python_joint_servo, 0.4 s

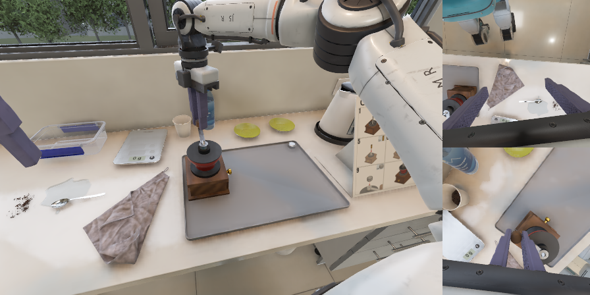R joints 117 14 -122 53 -55 88 103, 594 -164 183, 0 0 -100, -95 -30 0, 23. L joints 139 38 -102 97 130 -104 59, 380 179 331, 0 0 -100, 0 100 0, 128. Torso joints 288. Base. Camera 148 -35 467, 70 -31 -64, -41 -91 0
right.servo_j([2.041, 0.251, -2.129, 0.923, -0.954, 1.535, 1.799])
right.gripper.move(0.023)
left.servo_j([2.427, 0.670, -1.784, 1.685, 2.272, -1.823, 1.034])
left.gripper.move(0.128)
torso.move(0.288)
base.move(0.000, 0.000, 0.000)

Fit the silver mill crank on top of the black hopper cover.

right.servo_j([2.039, 0.249, -2.129, 0.921, -0.954, 1.533, 1.800])
right.gripper.move(0.036)
